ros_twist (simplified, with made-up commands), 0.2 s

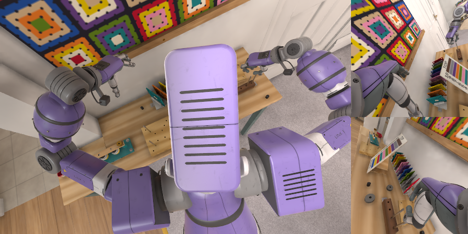R 482 -309 147, 5 6 -100, 52 85 7, 6, tips 18 32 106, 18 63 108, 6 43 74, -10 40 66. L 441 198 406, 17 0 -98, -81 58 -14, 96, tips 15 12 123, 21 -106 124, 4 -106 125, -13 -107 122. Base. Camera 59 5 926, 36 8 -93, -19 -97 -16

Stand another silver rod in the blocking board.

right_twist: {linear: {x: -0.004, y: -0.003, z: -0.087}, angular: {x: 0.00, y: 0.00, z: 0.00}}
right_gripper: {position: 0.006}
right_thumb: {thumb_x: 0.000, thumb_y: 0.000, thumb_z: 0.000}
right_index: {index_x: 0.000, index_y: 0.000, index_z: 0.000}
right_middle: {middle_x: 0.000, middle_y: 0.000, middle_z: 0.000}
right_ring: {ring_x: 0.000, ring_y: 0.000, ring_z: 0.000}
left_twist: {linear: {x: 0.000, y: 0.000, z: 0.000}, angular: {x: 0.00, y: 0.00, z: 0.00}}
left_gripper: {position: 0.096}
left_thumb: {thumb_x: 0.000, thumb_y: 0.000, thumb_z: 0.000}
left_index: {index_x: 0.000, index_y: 0.000, index_z: 0.000}
left_middle: {middle_x: 0.000, middle_y: 0.000, middle_z: 0.000}
left_ring: {ring_x: 0.000, ring_y: 0.000, ring_z: 0.000}
cmd_vel: {linear: {x: 0.000, y: 0.000}, angular: {z: 0.00}}
